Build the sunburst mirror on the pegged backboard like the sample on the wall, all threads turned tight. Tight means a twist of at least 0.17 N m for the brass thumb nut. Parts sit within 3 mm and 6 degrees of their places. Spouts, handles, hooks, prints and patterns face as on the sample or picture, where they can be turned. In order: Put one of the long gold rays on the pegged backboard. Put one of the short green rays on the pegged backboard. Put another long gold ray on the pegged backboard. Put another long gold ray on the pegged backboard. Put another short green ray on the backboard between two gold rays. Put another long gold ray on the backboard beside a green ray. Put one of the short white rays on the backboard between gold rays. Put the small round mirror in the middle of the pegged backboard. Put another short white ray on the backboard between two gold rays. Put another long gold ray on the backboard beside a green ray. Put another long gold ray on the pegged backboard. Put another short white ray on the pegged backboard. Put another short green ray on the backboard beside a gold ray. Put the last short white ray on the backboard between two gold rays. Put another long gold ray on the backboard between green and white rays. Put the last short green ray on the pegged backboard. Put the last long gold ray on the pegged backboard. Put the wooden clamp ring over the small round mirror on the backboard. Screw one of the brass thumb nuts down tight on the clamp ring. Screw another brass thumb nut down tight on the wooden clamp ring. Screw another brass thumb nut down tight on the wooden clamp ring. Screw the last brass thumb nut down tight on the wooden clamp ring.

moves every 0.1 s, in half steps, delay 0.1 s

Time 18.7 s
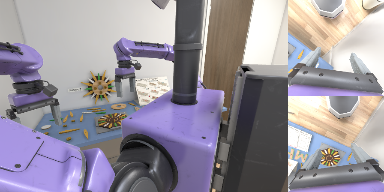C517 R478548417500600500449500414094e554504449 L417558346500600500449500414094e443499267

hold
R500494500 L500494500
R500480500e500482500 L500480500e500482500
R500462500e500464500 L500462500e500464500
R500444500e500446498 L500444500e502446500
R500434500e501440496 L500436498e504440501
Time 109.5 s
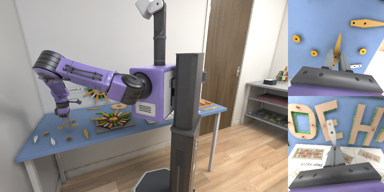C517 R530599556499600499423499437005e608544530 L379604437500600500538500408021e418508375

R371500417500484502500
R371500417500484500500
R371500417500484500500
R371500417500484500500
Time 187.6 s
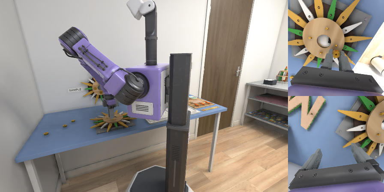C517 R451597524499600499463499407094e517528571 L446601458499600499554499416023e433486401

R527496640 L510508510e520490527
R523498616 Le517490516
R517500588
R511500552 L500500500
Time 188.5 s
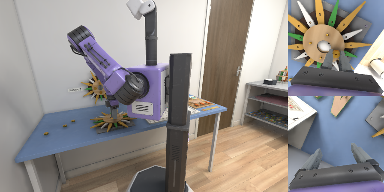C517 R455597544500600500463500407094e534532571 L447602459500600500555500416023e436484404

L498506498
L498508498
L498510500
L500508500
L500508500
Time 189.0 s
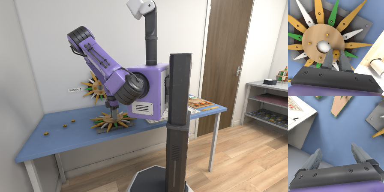C517 R455597544500600500463500407094e534532571 L447603459500600500555500416023e436485405

L500506500
hold
hold
hold
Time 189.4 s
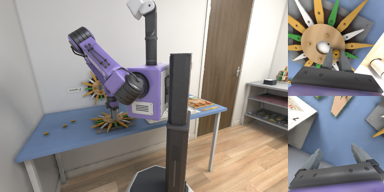C517 R455597544500600500463500407094e534532571 L447604459499600500555500416023e436485406

L500502500
L500504500500508500504
L500504500500544500500
L500504500500586500500
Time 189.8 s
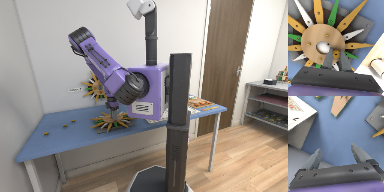C517 R455597544500600500463500407094e534532571 L447604459499600500550500414023e436485406

L500506500500622500500e449544470
L500506500500638500500
L500506498500642500500e443560462
L500506498500642500500
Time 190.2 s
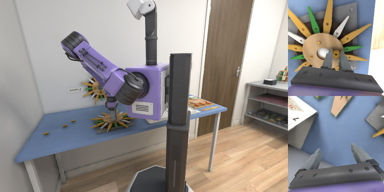C517 R455597544500600500463500407094e534532571 L447604459499600500483500401023e428492401

L500506498500642500500e454560467
L500506498500642500500
L500506498500644500500e463560473
L500506498500644500500
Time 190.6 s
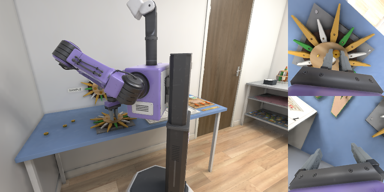C517 R455597544500600500463500407094e534532571 L447604459499600500418500443023e421500396

L500506498500644500500e469558474
L498506498500642500500e473556475
L498506498500642500500
L498506498500644500500e478554479
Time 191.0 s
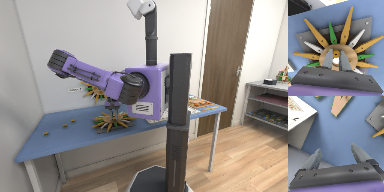C517 R455597544500600500463500407094e534532571 L447604459500600501402500518023e417509392

L498506498500644500500
L498506498500644500500e482554479
L498506498500642500500
L497506497502642500500e489554485
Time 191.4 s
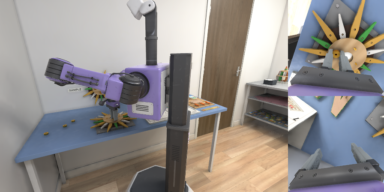C517 R455597544500600500463500407094e534532571 L447604459500600500452500588023e415516389

L497506497502642500500e489550483
L497506497502644500500e490552481
L496506499502644500500
L496506499502644500500e494548488
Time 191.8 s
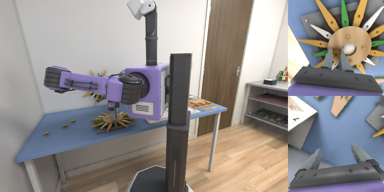C517 R455597544500600500463500407094e534532571 L448604459501600500519500598023e413523387

L496506499502642500500
L498506500502642500500e495546487
L498506500502642500500e498548491
L498506500502644500500
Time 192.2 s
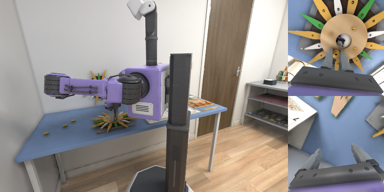C517 R455597544500600500463500407094e534532571 L447604459500600499583500556023e412530386

L498506500502644500500e499546487
L498506500502644498500e501548488
L498506500500644498500
L498506500500636498500e502546490
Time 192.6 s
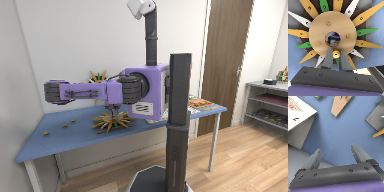C517 R455597544500600500463500407094e534532571 L447604459500600499595500470023e412536384

L500506500500598498500
L500506500500556498500
hold
hold
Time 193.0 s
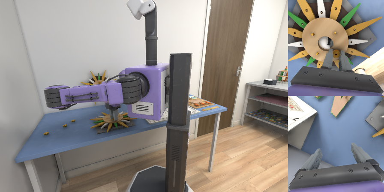C517 R455597544500600500463500407094e534532571 L447604459500600499580500440023e412540384

hold
hold
L500506500500498498510
L500506500500496498509
L500502500500498498500
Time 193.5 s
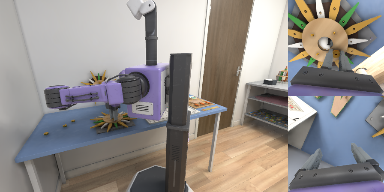C517 R455597544500600500463500407094e534532571 L447605459500600499580500440032e412540383

L500496500500494500500
L502494500500458500500
L502496500500412500500e499472506
L500498500500376500500e499466506
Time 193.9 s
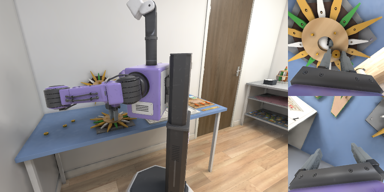C517 R455597544500600500463500407094e534532571 L447604459500600500586500449032e412538384

L500500500500360500500
L500500500500356500500e500460508
L500500500500354500500e501464506
L500500500500354500500
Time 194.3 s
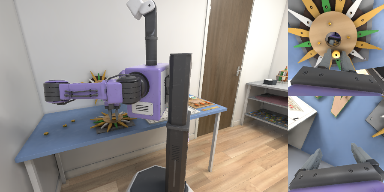C517 R455597544500600500463500407094e534532571 L447604459500600500597500523032e412532385

L500500500500354500500e504462511
L500498500500354500500
L500498500500354500500e504458509
L500500498500354500500
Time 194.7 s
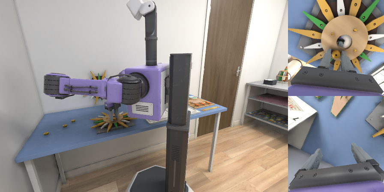C517 R455597544500600500463500407094e534532571 L447604459500600500550500587032e413525386

L500500500500354498500e508460512
L500500500500354498500
L500500500500354500500e509456512
L500500500498354500500
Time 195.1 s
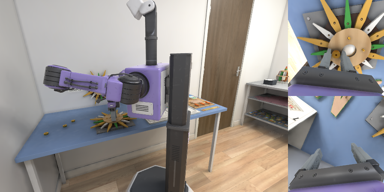C517 R455597544500600500463500407094e534532571 L447604459500600501471499596032e414518388

L500500500498354500500e512458517
L500500500500354500500
L500500500500354500500e516456518
L500500500500356500500
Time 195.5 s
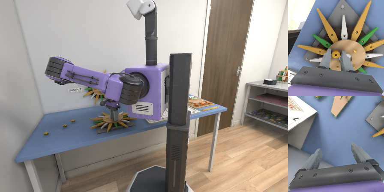C517 R455597544500600500463500407094e534532571 L447604459500600500411499545032e417510392

L500500500500354498500e522452519
L500500500500354500500e526450522
L500498500500354500500
L500498498500354500500e533448528
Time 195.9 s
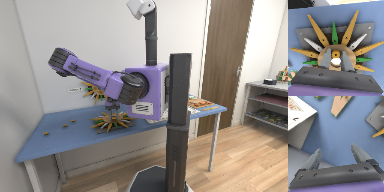C517 R455597544500600500463500407094e534532571 L447604459499600500410499456032e421502395

L500498498500354500500
L500500498500354500500e538448529
L500500500500356500500
L500500500500356500500e546452533
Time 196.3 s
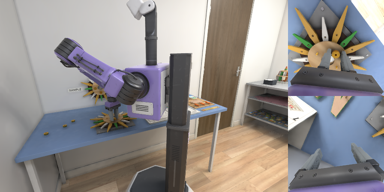C517 R455597544500600500463500407094e534532571 L447604459499600500470499405032e427493400

L500500500500354500500
L500500500500354498500
L500500500500362500500e582442552
L500500500500402500500e574454544
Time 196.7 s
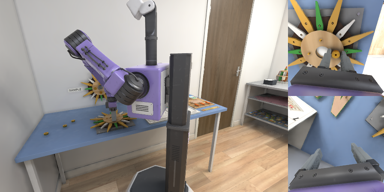C517 R455597544500600500463500407094e534532571 L447604459500600499540499408032e437485407

L500500500500456500485
L500500500500528500500
L498500498500588500500
L498500498502626500500
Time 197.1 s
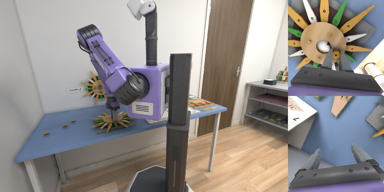C517 R455597544500600500463500407094e534532571 L447604459500600499559499419023e441482410

L498500498500642500494e436542459
L500500500500646500500
L500500500500646498500e434554456
L500500500500646498500e440556457
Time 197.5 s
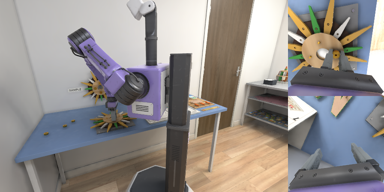C517 R455597544500600500463500407094e534532571 L447604459499600499476499403023e432489404

L500500500500646498500
L500500500500646498500e449558462
L500500500500646498500
L500500500500646498500e459560466
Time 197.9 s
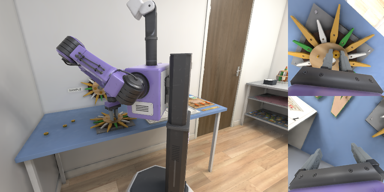C517 R455597544500600500463500407094e534532571 L447604459499600500418499443023e423498398

L500500500500646498500
L500500500500644498500e468558470
L500500500500644498500
L500500500500644500500e475556474
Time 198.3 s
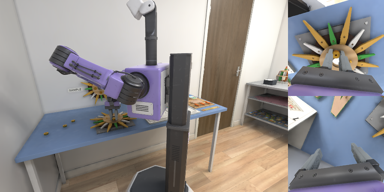C517 R455597544500600500463500407094e534532571 L447604459499600500402499520023e418506393

L502500500500646500500
L502500500500646500500e480556479
L502500500500646500500
L502500500500646500500e484552480
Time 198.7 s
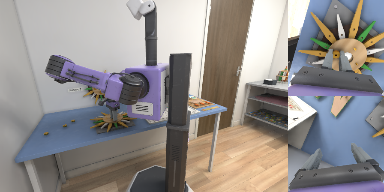C517 R455597544500600500463500407094e534532571 L447605459500600501447499585023e415515390

L502500500500646500500
L502500500500646500500e489548485
L500500500500646500500
L500500500500646500500e492546488
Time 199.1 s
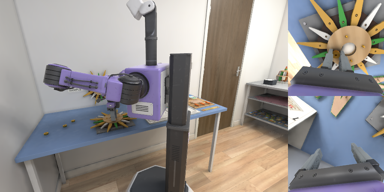C517 R455597544500600500463500407094e534532571 L447605459500600500535499594023e413522387

L500500498500646500500
L500500498500646500500e496544491
L500500498500646500500e496546489
L500500498500646500500
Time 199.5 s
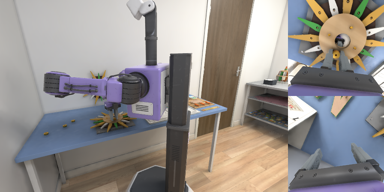C517 R455597544500600500463500407094e534532571 L447605459501600500592500538023e412529385

L500500498500646500500e497540493
L500500498500646500500
L500500498500638500500e500540492
L500500498500600500500
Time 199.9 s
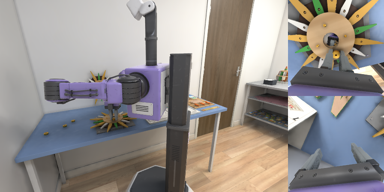C517 R455597544500600500463500407094e534532571 L447605459500600499591499460023e412535385

L500500498500556500500
hold
hold
hold
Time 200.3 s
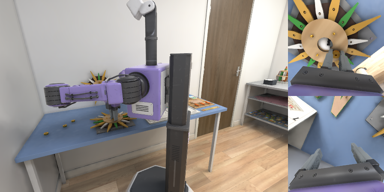C517 R455597544500600500463500407094e534532571 L447605459500600499579499438023e412538384

hold
L500500498500498500510
L500500498500488500509
L500500500500452500500
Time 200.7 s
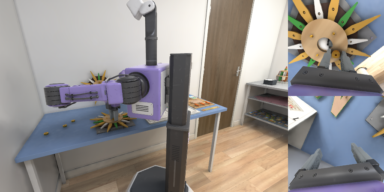C517 R455597544500600500463500407094e534532571 L447605459500600499579499439032e412538384

L500500500500410500500e499474504
L500500502500378500500
L500500500500364500500e501466506
L500500500500360500500
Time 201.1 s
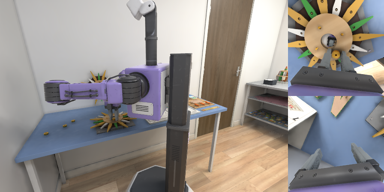C517 R455597544500600500463500407094e534532571 L447605459500600500600500491032e412533385

L500500500500360500500e501464504
L500498500500360500500
L500498500500360500500e504462509
L500498500500360500500
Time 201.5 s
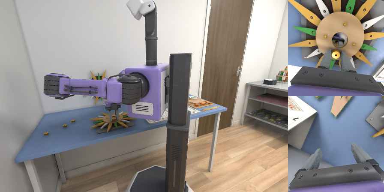C517 R455597544500600500463500407094e534532571 L447605459501600500570499571032e413526386

L500500500500360500500e507462514
L500500500500360500500e508462512
L500500500498358500500
L500500500500358500500e509456512
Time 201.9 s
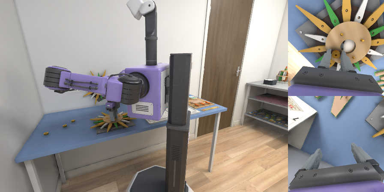C517 R455597544500600500463500407094e534532571 L447605459500600501510499600032e414520388

L500500500500358500500
L500500498500360500500e511458513
L500500498500360500500
L500500500500360498500e515458516
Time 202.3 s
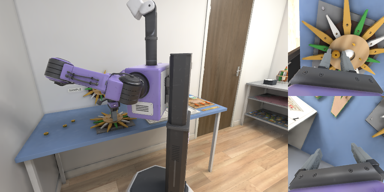C517 R455597544500600500463500407094e534532571 L447605459500600501436499577032e416512391

L500498500500360500500
L500498500500360498500e522456521
L500500500498360500500
L500500500500360498500e526456522
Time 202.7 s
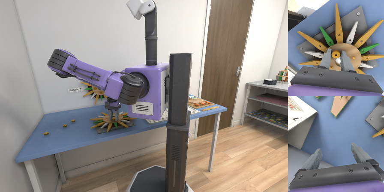C517 R455597544500600500463500407094e534532571 L447605459500600500400500509032e419505394

L500500500500360500500
L500500500500358500500e531452526
L500498500500360500500
L500500500500358500500e538452529
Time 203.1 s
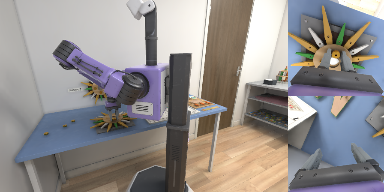C517 R455597544500600500463500407094e534532571 L447605459499600500423500436032e424496399

L500500500500360500500
L500500500500360500500e548452534
L500498500500360500500
L500498500500360500500e555456535
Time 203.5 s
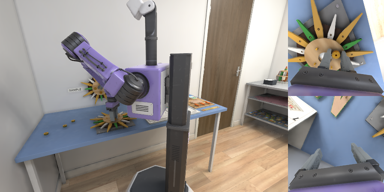C517 R455597544500600500463500407094e534532571 L447605459499600500491500400032e432488404

L500500498500360500500
L500500498500360500500
L500500500500368500500e574460546
L500500500500406500500
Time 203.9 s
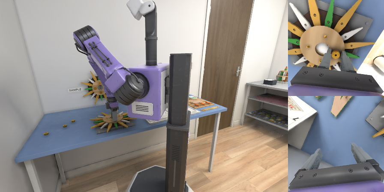C517 R455597544500600500463500407094e534532571 L447605459500600499564499423032e443481411

L500500502500456500485
L500500500500528500500
L500500498500584500500
L500500498500622500500e445528465
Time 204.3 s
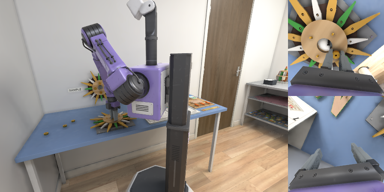C517 R455597544500600500463500407094e534532571 L447605459500600499567500426023e445480412

L498500498500636498500
L498500498500640498500
L498500500500640498500e434546456
L498500500500640500500
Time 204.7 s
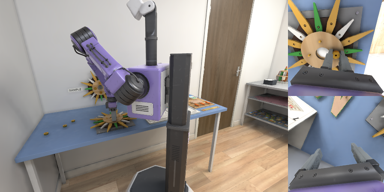C517 R455597544500600500463500407094e534532571 L447605459499600499487499401023e435486406

L498500500500640500500e438554457
L498500500500640500500
L500500500500640498500
L500500502500642500500e455556465
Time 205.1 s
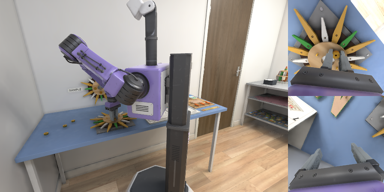C517 R455597544500600500463500407094e534532571 L447605459499600500421499439023e426494400

L500500502500642500500
L500500502500640500500
L500500500500640498500e467554472
L500500500500640500500
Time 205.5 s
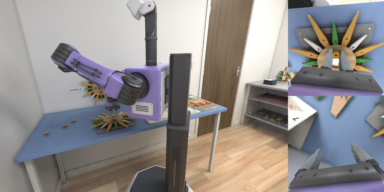C517 R455597544500600500463500407094e534532571 L447605459499600500400499504023e420503395

L502500500500640500500e473556475
L502500500500640500500
L502500500500640500500e479552477
L502500500500640500500
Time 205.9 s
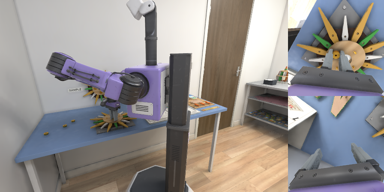C517 R455597544500600500463500407094e534532571 L447605459500600500432499573023e416511391

L502500500500640500500e484550482
L502500500500640500500
L502500500500640500500e486548480
L502500498500642500500
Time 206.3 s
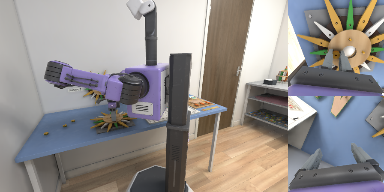C517 R455597544500600500463500407094e534532571 L447605459500600500503500600023e414518389

L500500498500642500500e492546488
L500500498500642500500
L500500498500640500500e493544486
L500500498500640500500
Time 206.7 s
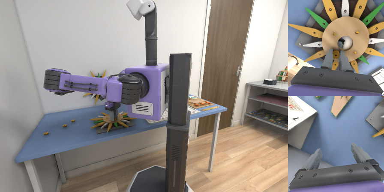C517 R455597544500600500463500407094e534532571 L447605459500600500580500561023e413525387

L500500498500640500500e496542491
L500500498500640500500
L500500498500640500500e498542491
L498500498500642500500
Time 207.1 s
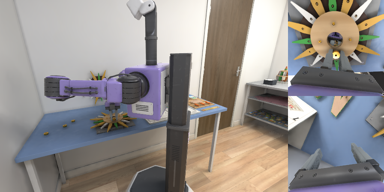C517 R455597544500600500463500407094e534532571 L447605459500600500600500497023e412531385

L498500498500634500500e499540487
L498500498500598500500
hold
hold
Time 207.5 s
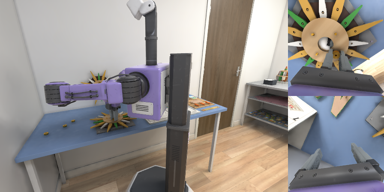C517 R455597544500600500463500407094e534532571 L447605459500600499579499439023e412537384

L498500498500504500500
hold
hold
L498500498500498500510
